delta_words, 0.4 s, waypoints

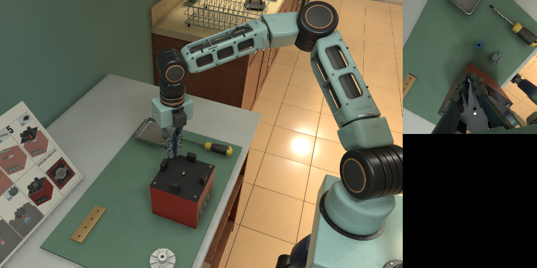R -51 691 694, 0 100 0, 86 0 51, 7. Base. Camera 855, 3 67 74, 100 -5 0

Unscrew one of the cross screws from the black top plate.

R right 1 ccw 54 close 7
